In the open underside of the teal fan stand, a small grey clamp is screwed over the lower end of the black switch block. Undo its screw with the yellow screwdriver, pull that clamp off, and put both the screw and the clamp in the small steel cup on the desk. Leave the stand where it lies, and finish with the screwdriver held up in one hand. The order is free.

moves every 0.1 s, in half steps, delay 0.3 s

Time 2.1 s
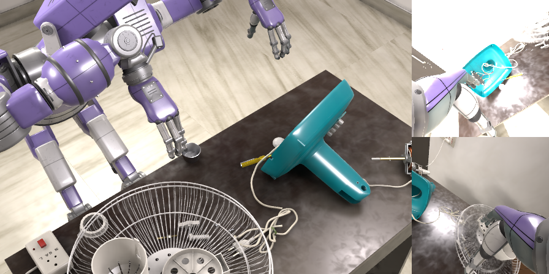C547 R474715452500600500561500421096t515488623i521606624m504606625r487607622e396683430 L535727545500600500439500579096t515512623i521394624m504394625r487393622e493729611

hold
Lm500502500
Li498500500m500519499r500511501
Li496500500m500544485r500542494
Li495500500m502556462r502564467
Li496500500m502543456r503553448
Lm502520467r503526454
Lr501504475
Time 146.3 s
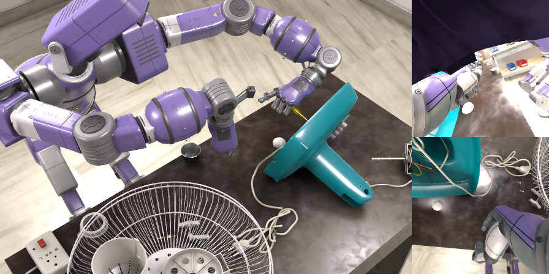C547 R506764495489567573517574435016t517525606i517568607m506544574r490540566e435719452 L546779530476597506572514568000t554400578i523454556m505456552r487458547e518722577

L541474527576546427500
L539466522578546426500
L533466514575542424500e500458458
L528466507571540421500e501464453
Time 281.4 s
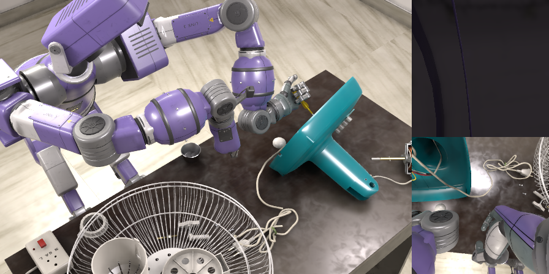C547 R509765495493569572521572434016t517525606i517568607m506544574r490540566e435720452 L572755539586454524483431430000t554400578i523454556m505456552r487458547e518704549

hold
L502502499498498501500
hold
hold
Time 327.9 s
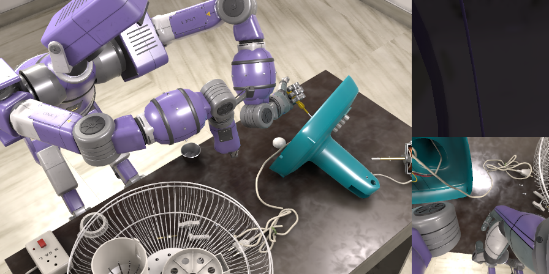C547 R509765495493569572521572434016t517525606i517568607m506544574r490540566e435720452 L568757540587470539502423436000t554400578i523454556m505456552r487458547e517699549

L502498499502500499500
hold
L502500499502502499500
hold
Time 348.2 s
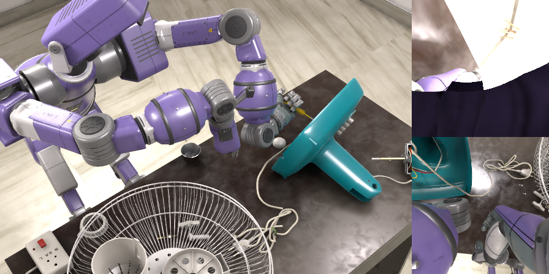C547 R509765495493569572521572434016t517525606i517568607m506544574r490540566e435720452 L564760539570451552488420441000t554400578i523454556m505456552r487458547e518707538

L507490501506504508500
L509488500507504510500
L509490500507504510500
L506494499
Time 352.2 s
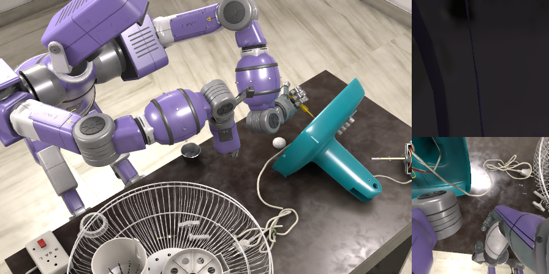C547 R509765495493569572521572434016t517525606i517568607m506544574r490540566e435720452 L570759540583478551512417445000t554400578i523454556m505456552r487458547e517701548

L492524506462476533500
L490524502463476535500
L487522501463478535500
L487522500462478533500
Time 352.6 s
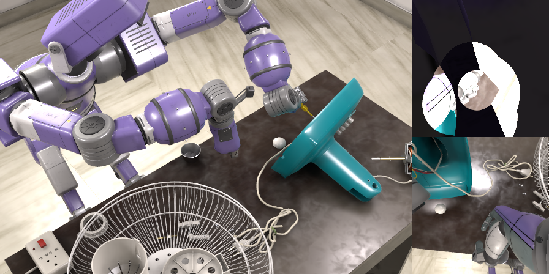C547 R509765495493569572521572434016t517525606i517568607m506544574r490540566e435720452 L569766543573522565545414478000t554400578i523454556m505456552r487458547e517702559

L487522500461478534500
L486522498461478534500
L484520494460478532500
L483518492460478532500
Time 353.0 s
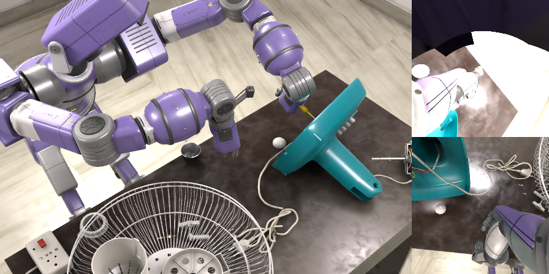C547 R509765495493569572521572434016t517525606i517568607m506544574r490540566e435720452 L565772542552556564567426510000t554400578i523454556m505456552r487458547e517706565

L482516491458478533500
L482516489459478535500
L481512487461478534500
L480512485461478534500
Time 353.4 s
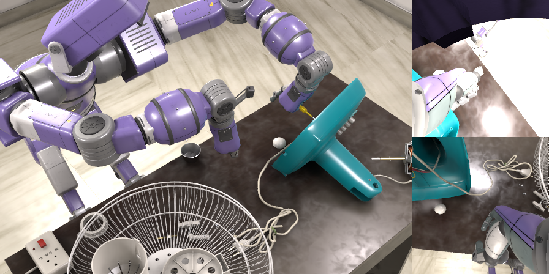C547 R509765495493569572521572434016t517525606i517568607m506544574r490540566e435720452 L560777540526583550578451540000t554400578i523454556m505456552r487458547e518711571

L479510483460478532500
L480506481460478532500
L482500480461476534500
L482496480461476536500
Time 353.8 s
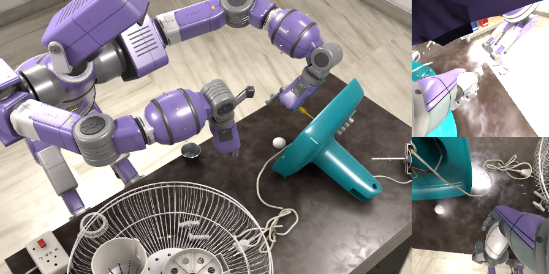C547 R509765495493569572521572434016t517525606i517568607m506544574r490540566e435720452 L555780536501596529578481560000t554400578i523454556m505456552r487458547e518716574

L484494479463476535500
L484490479464476537500
L485488478462476537500
L487486477461474536500
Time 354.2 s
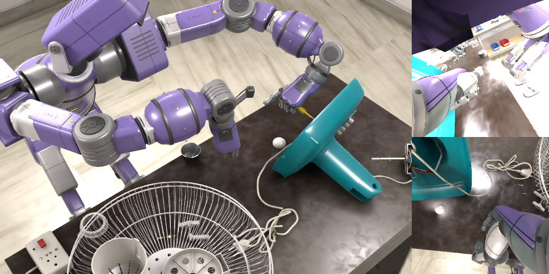C547 R509765495493569572521572434016t517525606i517568607m506544574r490540566e435720452 L550780531473596500566518573000t554400578i523454556m505456552r487458548e518721574

L490484478463474535500
L490480478463474535500
L493478479464472537500
L495476480464472537500
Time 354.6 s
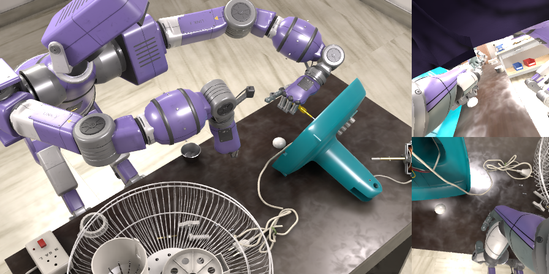C547 R509765495493569572521572434016t517525606i517568607m506544574r490540566e435720452 L546775524450579466540556572000t554400578i523454556m505456552r487458548e519727575

L500474480464472537500
L502474481468472535500
L501476484475476531500
L502482490481482522500
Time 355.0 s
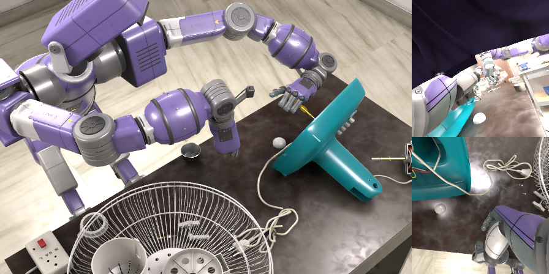C547 R509765495493569572521572434016t517525606i517568607m506544574r490540566e435720452 L545769518441552438508580559000t554400578i523454556m505456552r487458547e517732578

L502490495490490511500
L502498499495496504500
L500500500
hold
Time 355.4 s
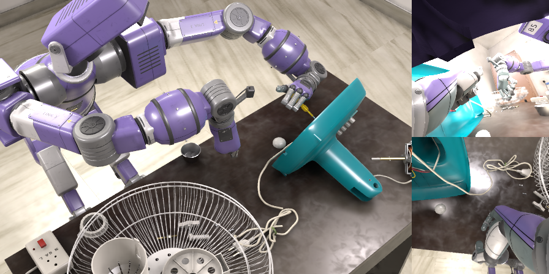C547 R509765495493569572521572434016t517525606i517568607m506544574r490540566e435720452 L546765516442537427491586550000t554400578i523454556m505456552r487458547e516733581

L500500500502500499500
L499500503506504495500
L497502503512510492500
L495502504512510492500
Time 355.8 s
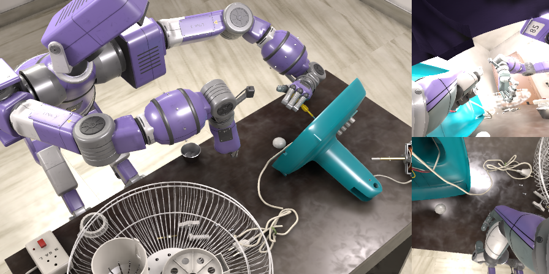C547 R509765495493569572521572434016t517525606i517568607m506544574r490540566e435720452 L546766516442537428492586551000t554400578i523454556m505456552r487458547e516733581

L495500504512508492500
L495500504510508493500
L497500503508506494500
L495500503506506495500
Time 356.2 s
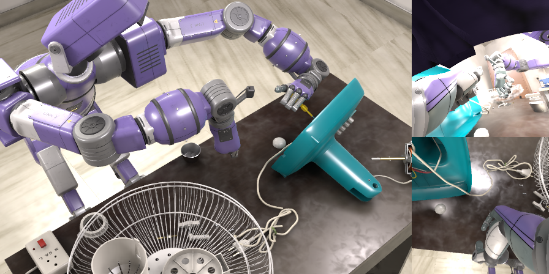C547 R509765495493569572521572434016t517525606i517568607m506544574r490540566e435720452 L545766517440546435499582558000t554400578i523454556m505456552r487458547e516732581

L494500505509508491500e496498506
L494508511515516480500e498500501
L497520521524524467500e507492490
L503532534541540446500
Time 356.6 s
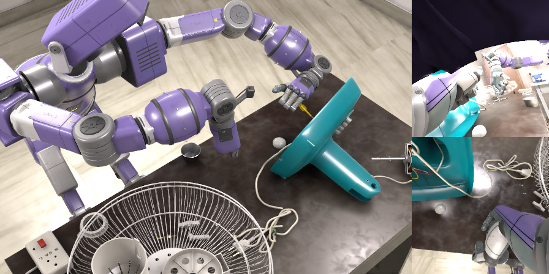C547 R509765495493569572521572434016t517525606i517568607m506544574r490540566e435720452 L544767518438553441507578563000t554400578i523454556m505456552r487458547e516731581

L511538543557550427500
L522536547566554419500
L531528547570552417500
L538512544573550420500
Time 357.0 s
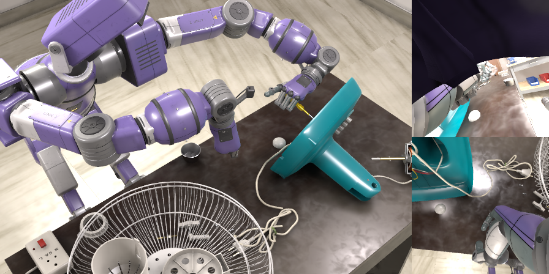C547 R509765495493569572521572434016t517525606i517568607m506544574r490540566e435720452 L545774526453585476549547573000t554400578i523454556m505456552r487458547e517727579

L542494538577550424500
L543478531583548426500e501460478
L540470525584546428500
L537464518582544425500
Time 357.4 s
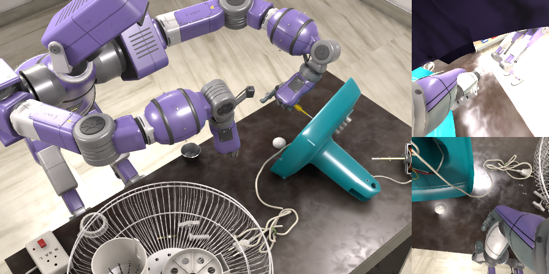C547 R509765495493569572521572434016t517525606i517568607m506544574r490540566e435720452 L554778538510594534580473553000t554400578i523454556m505456552r487458547e517717578

L528460509579542424500
L522460499578540420500
L515464491574538422500e502450404
L507470486567532431500e499456388
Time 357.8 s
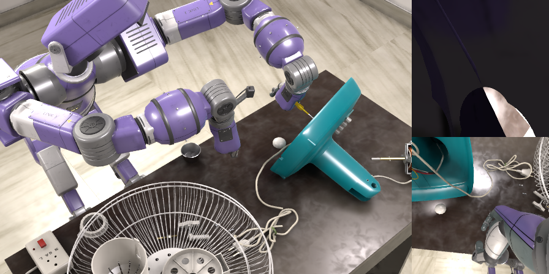C547 R509765495493569572521572434016t517525606i517568607m506544574r490540566e435720452 L564769543565541564557418495000t554400578i523454556m505456552r487458547e517709570

L501472484559526442500
L499482487542518458500
L498488490529512471500
L497494495515506484500
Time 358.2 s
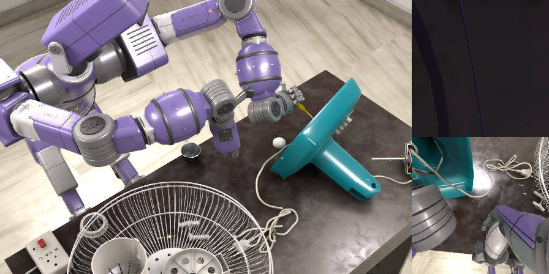C547 R509765495493569572521572434016t517525606i517568607m506544574r490540566e435720452 L568759540583472549505417444000t554400578i523454556m505456552r487458547e518702550

hold
hold
hold
hold
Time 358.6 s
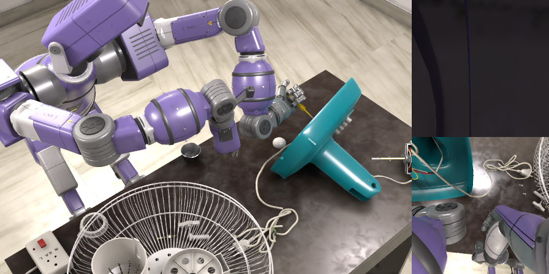C547 R509765495493569572521572434016t517525606i517568607m506544574r490540566e435720452 L567756538580455539490426434000t554400578i523454556m505456552r487458547e518704543

hold
hold
L499500503
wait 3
L508490494510502511500
L515482491516506519500
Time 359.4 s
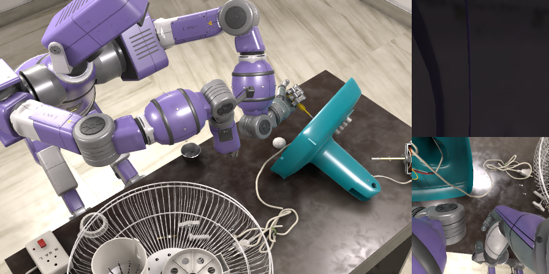C547 R509765495493569572521572434016t517525606i517568607m506544574r490540566e435720452 L567756539580455539490426434000t554400578i523454556m505456552r487458547e518704543

L512486492511504515500
hold
L502500499501500502500
L500500500
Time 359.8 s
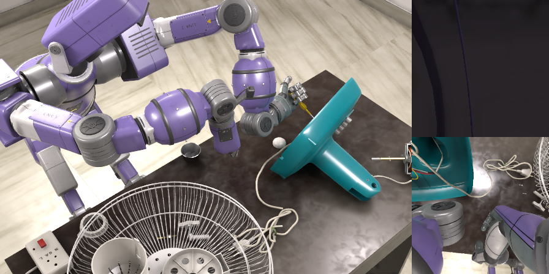C547 R509765495493569572521572434016t517525606i517568607m506544574r490540566e435720452 L569754537585460534495430429000t554400578i523454556m505456552r487458547e517701544

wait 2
L499500498
hold
L497498499502502499500
L499498498503502497500
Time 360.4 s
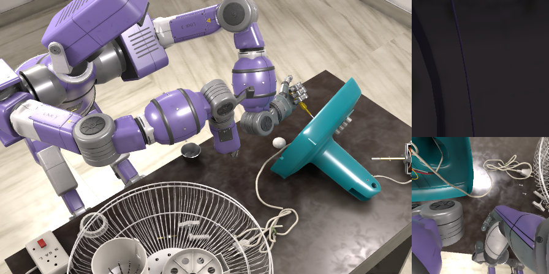C547 R509765495493569572521572434016t517525606i517568607m506544574r490540566e435720452 L569754537585460534496430429000t554400578i523454556m505456552r487458547e517701543

L500498496505502496500
L500498496505502496500
L500500500500500500500
L501504502494496505500
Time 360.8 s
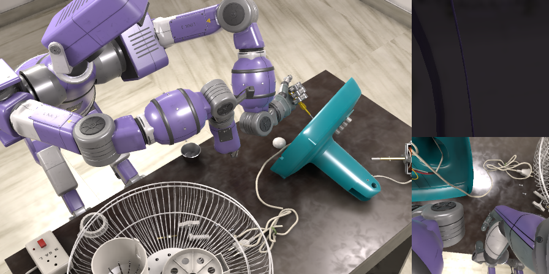C547 R509765495493569572521572434016t517525606i517568607m506544574r490540566e435720452 L569754537585458532494431428000t554400578i523454556m505456552r487458547e517701542

L502504504490496507500
L502504504492496506500
L500500500498500501500
L500496496505504496500
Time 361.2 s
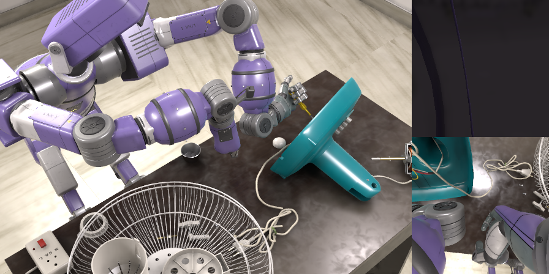C547 R509765495493569572521572434016t517525606i517568607m506544574r490540566e435720452 L569754537585460533495430428000t554400578i523454556m505456552r487458547e517701543

L500496496508504494500
L499496498
L500498500
L500502500496500502500
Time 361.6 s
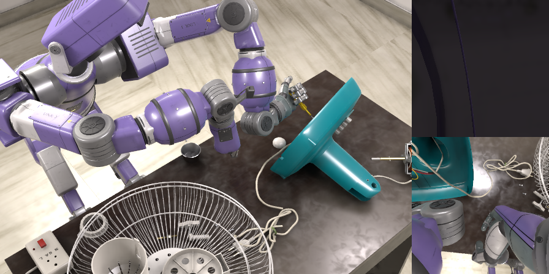C547 R509765495493569572521572434016t517525606i517568607m506544574r490540566e435720452 L569754536585459532494431428000t554400578i523454556m505456552r487458547e517701542

hold
hold
hold
hold
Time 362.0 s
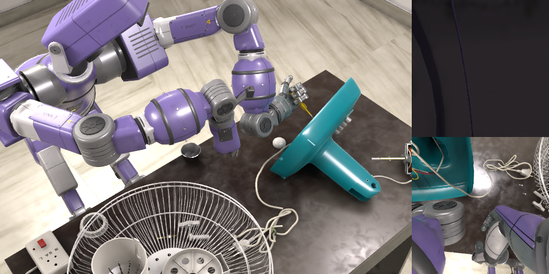C547 R509765495493569572521572434016t517525606i517568607m506544574r490540566e435720452 L569754536585459533494431428000t554400578i523454556m505456552r487458547e517701543

L502504504493494508500
L502510508483488515500
L500518513471480522500
L496524515463476530500
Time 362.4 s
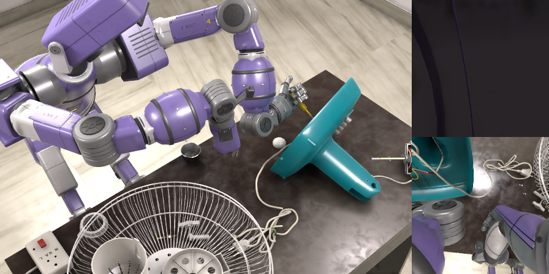C547 R509765495493569572521572434016t517525606i517568607m506544574r490540566e435720452 L569754536585460533495430429000t554400578i523454556m505456552r487458547e517701543

L496526515461474534500
L493526514461474534500
L492526510458474533500
L490526507459476535500
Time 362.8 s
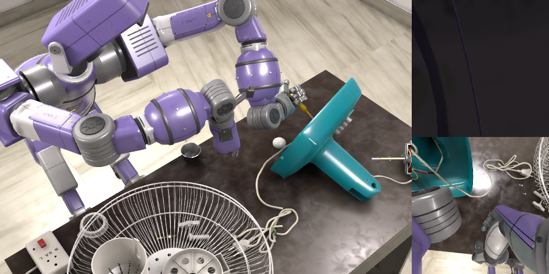C547 R509765495493569572521572434016t517525606i517568607m506544574r490540566e435720452 L569759540584485552518418446000t554400578i523454556m505456552r487458547e517701552

L488526503461476534500
L487524501459476535500
L487522500459476535500
L486522498460476532500
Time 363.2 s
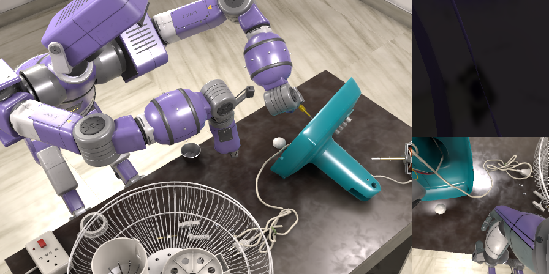C547 R509765495493569572521572434016t517525606i517568607m506544574r490540566e435720452 L567766542572523566547414478000t554400578i523454556m505456552r487458547e517704561

L484522494458476533500
L483522492458478533500
L482520491458478533500
L482518489458478533500
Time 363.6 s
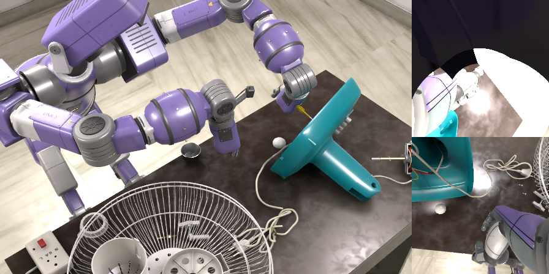C547 R509765495493569572521572434016t517525606i517568607m506544574r490540566e435720452 L562773542546562563570430518000t554400578i523454556m505456552r487458547e517708569

L481514487458478533500
L482512484458476533500
L481510482458476533500
L482508480458476533500
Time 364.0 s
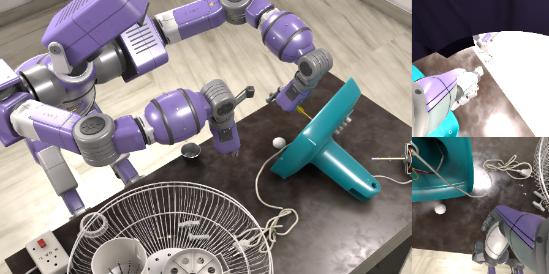C547 R509765495493569572521572434016t517525606i517568607m506544574r490540566e435720452 L557778539519587545578459547000t554400578i523454556m505456552r487458547e517714574

L482504480459476535500
L482500480461476534500
L482496480461476536500
L484492479461476536500
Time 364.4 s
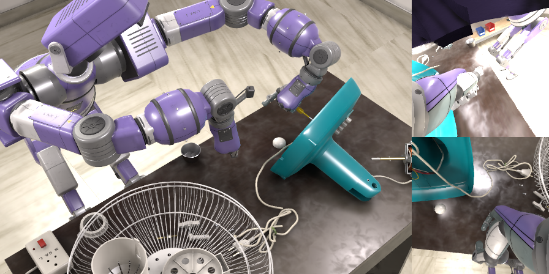C547 R509765495493569572521572434016t517525606i517568607m506544574r490540566e435720452 L552780534493598521575491566000t554400578i523454556m505456552r487458547e517719577

L485488478460474536500
L486486475460474538500
L489484476462474537500
L492482477461474536500
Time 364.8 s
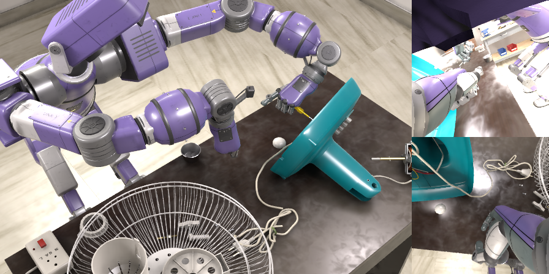C547 R509765495493569572521572434016t517525606i517568607m506544574r490540566e435720452 L547779528467594490559529575000t554400578i523454556m505456552r487458547e517724578

L493478479461472536500
L494476478462472537500
L499474478464470537500
L502474479467470537500
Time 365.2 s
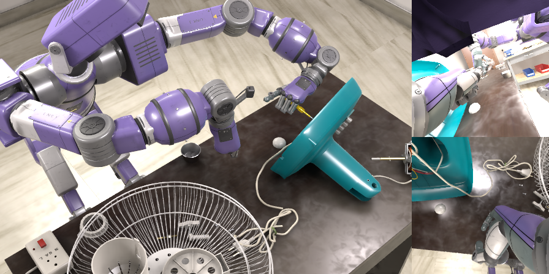C547 R509765495493569572521572434016t517525606i517568607m506544574r490540566e435720452 L544773521447571454529566569000t554400578i523454556m505456552r487458547e517729580

L502476486472476530500
L502482490480482523500
L502490495488490512500
hold
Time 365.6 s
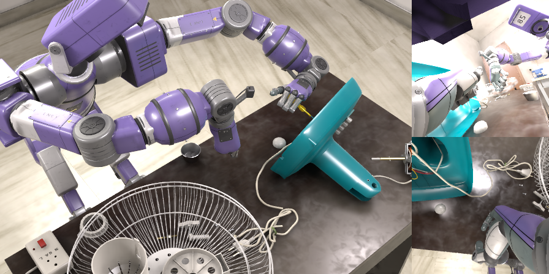C547 R509765495493569572521572434016t517525606i517568607m506544574r490540566e435720452 L544767516444543429497584554000t554400578i523454556m505456552r487458547e515732584

hold
hold
hold
hold
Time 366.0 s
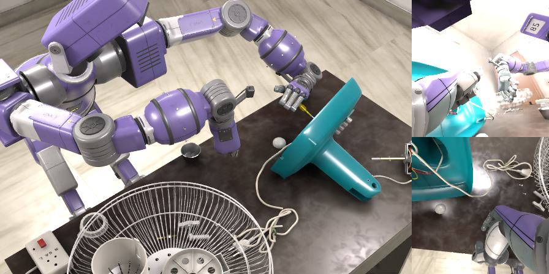C547 R509765495493569572521572434016t517525606i517568607m506544574r490540566e435720452 L544765515445536425490587549000t554400578i523454556m505456552r487458547e515732584

hold
L499500498
L499502498
hold
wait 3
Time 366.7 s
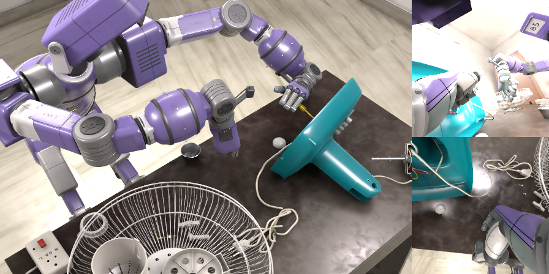C547 R509765495493569572521572434016t517525606i517568607m506544574r490540566e435720452 L544766515445536425490587549000t554400578i523454556m505456552r487458547e515732584

hold
L502500499
hold
hold
L503500501
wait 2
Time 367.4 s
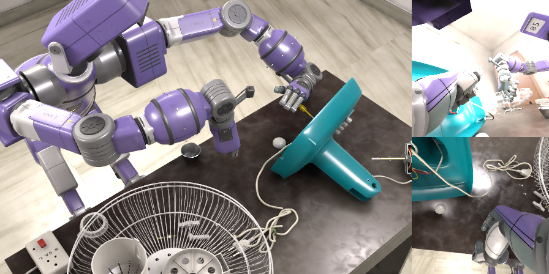C547 R509765495493569572521572434016t517525606i517568607m506544574r490540566e435720452 L544765515445536425490587549000t554400578i523454556m505456552r487458547e515732584

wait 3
L501500502
hold
L501498502
L501498502
hold
hold
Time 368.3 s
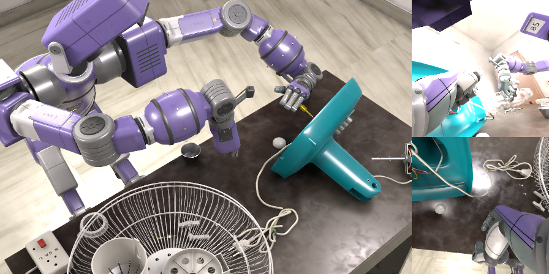C547 R509765495493569572521572434016t517525606i517568607m506544574r490540566e435720452 L545765515445536425490587549000t554400578i523454556m505456552r487458547e515732584

hold
hold
L503500501
hold
L503500503
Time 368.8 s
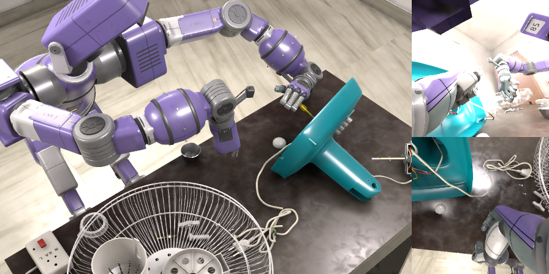C547 R509765495493569572521572434016t517525606i517568607m506544574r490540566e435720452 L545765515445536425490587549000t554400578i523454556m505456552r487458547e515732584

hold
L503498503
L503498503
L503498503
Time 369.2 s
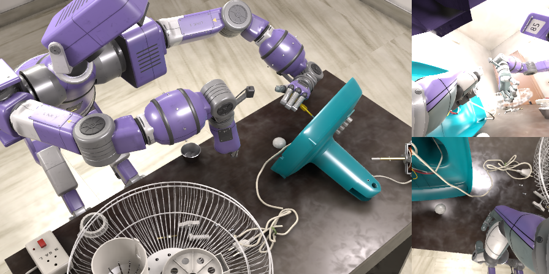C547 R509765495493569572521572434016t517525606i517568607m506544574r490540566e435720452 L545765515445536425490587549000t554400578i523454556m505456552r487458547e515732584

L503498503
hold
L501498502
hold
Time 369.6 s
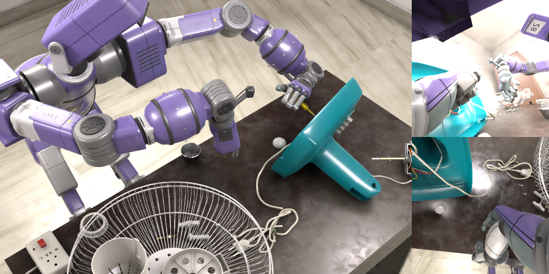C547 R509765495493569572521572434016t517525606i517568607m506544574r490540566e435720452 L546765516445536425490587549000t554400578i523454556m505456552r487458547e515732584

L500500500
hold
hold
hold
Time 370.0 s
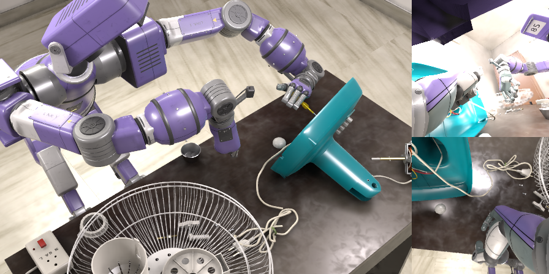C547 R509765495493569572521572434016t517525606i517568607m506544574r490540566e435720452 L546765516445536425490587549000t554400578i523454556m505456552r487458547e515732584

R496494495498496496500 L493496503
R490488489494492492500 L485490507
R482476480489484485500 L476478511499502498500
R477468473484478479500 L471466513500506496500
R468460464478474473500 L466450511499510489500
R464454460475470470500 L462438509499516483500
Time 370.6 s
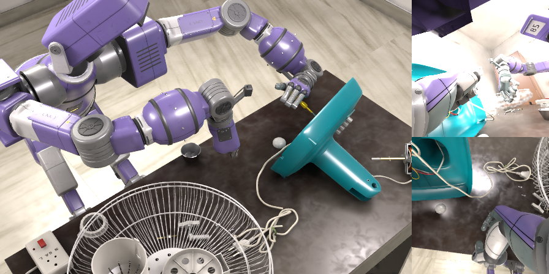C547 R507762493493572569529567432016t517525606i517568607m506544574r490540566e432718448 L543762517445536425491587549000t554400578i523454556m505456552r487458547e513732589

R463452458474468468500 L461434502496522478500
R464452460474468468500 L462436493496526473500
R467450462474468468500 L461446483496528473500
R471448467474468468500 L459458473496528473500
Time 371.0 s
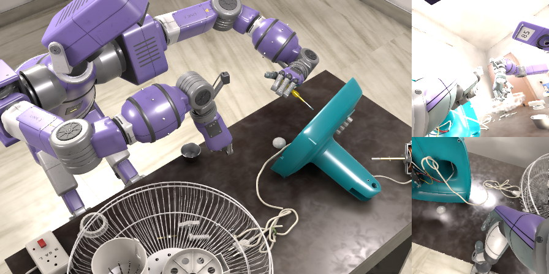C547 R500754485496583556553549431016t517525606i517568607m506544574r490540566e421711437 L536752519442541430503587549000t554400578i523454556m505456552r487458547e507733597

R478444473474466468500 L456474463496530473500
R484440479474466468500 L453488456496530473500
R489440481474468468500e453480480 L451496452496528473500
R489440481474468468500e453486480 L451498452496526473500
